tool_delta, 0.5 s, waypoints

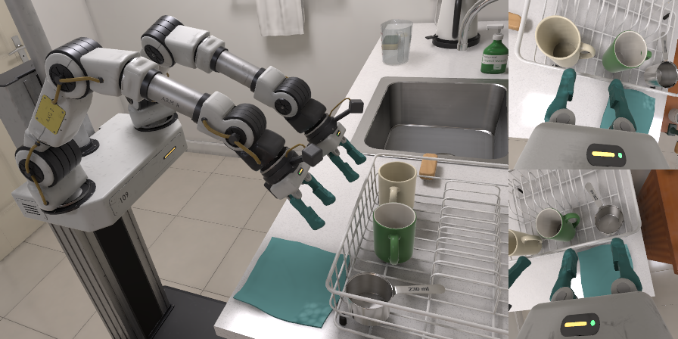R 40 483 577, 57 78 -25, -41 0 -91, 50. L 128 518 742, 58 77 -27, -41 0 -91, 49. Camera 690, -9 55 83, 99 15 0

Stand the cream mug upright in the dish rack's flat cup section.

R500499500500501501500 L495500449501499501501
